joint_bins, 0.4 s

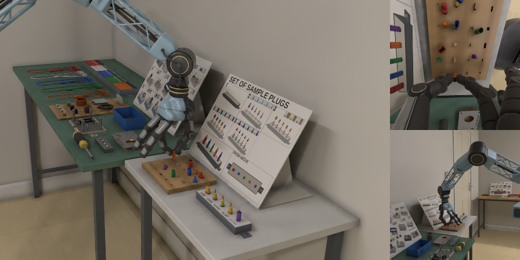R joints -52 60 -52 97 55 57 146, 710 202 58, -7 -2 -100, -98 -20 8, 4, tips 0 -16 176, 30 113 166, 0 12 178, -30 113 166. Torso joints 528. Camera 367 -1213 676, 26 90 -36, 96 -27 3

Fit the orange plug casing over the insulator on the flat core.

138 117 120 131 119 135 117 0 128 129 128 128 120 132 128 128 128 128 120 132 128
